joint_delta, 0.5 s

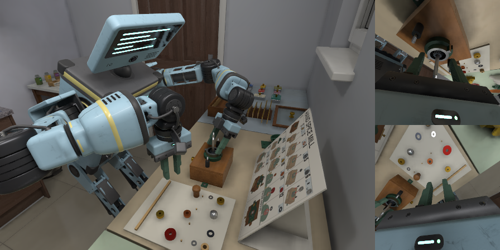R joints 142 52 -96 110 107 -96 88, 467 -252 181, 0 0 -100, -50 -87 0, 25. L joints 132 16 -103 76 132 -79 97, 513 7 116, -34 -33 -88, 69 -72 0, 61. Torso joints 371. Base. Camera 704 -645 577, -37 80 -48, 91 41 -3

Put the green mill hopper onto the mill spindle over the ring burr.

R499500499500499501501500 L567545492475462402426542 T501
